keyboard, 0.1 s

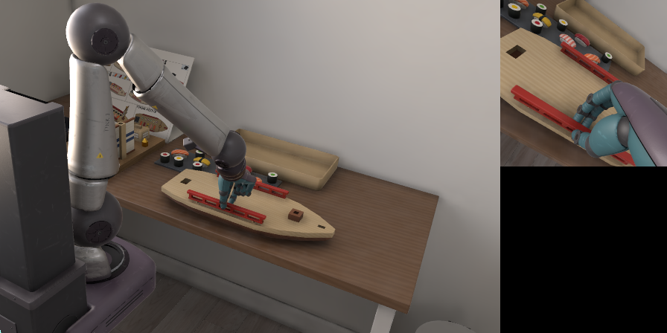R 5 646 1049, -12 99 5, 39 0 92, 7, tips 16 36 124, 24 58 125, 7 58 125, -10 43 56, -21 39 53. Base. Camera 721, 5 46 89, 100 -10 0

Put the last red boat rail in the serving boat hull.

> f1 x7
